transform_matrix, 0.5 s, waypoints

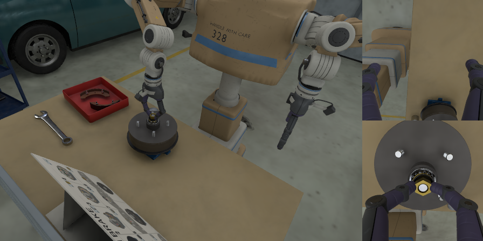R 426 -139 160, -1 0 -100, -6 -100 0, 18, tips 0 -17 146, 0 18 146. L 311 312 257, 0 -2 -100, 100 8 0, 126, tips 0 75 146, 0 -74 146. Base. Camera 976 299 744, -66 -37 -65, -55 83 8
right matrix: 0.998 -0.055 -0.006 0.426 -0.055 -0.998 0.002 -0.139 -0.006 -0.002 -1.000 0.160; gripper: 0.018; thumb: 0.000 -0.017 0.146; index: 0.000 0.018 0.146
left matrix: -0.085 0.996 -0.002 0.311 0.996 0.085 -0.017 0.312 -0.017 -0.003 -1.000 0.257; gripper: 0.126; thumb: 0.000 0.075 0.146; index: 0.000 -0.074 0.146
base: 0.000 0.000 0.000

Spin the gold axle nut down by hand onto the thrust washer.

right matrix: 0.413 -0.911 0.000 0.426 -0.911 -0.413 -0.003 -0.140 0.003 0.001 -1.000 0.160; gripper: 0.003; thumb: 0.000 -0.001 0.139; index: 0.000 -0.003 0.137
left matrix: -0.085 0.996 -0.001 0.311 0.996 0.085 -0.016 0.313 -0.016 -0.003 -1.000 0.257; thumb: 0.000 0.074 0.146; index: 0.000 -0.073 0.147
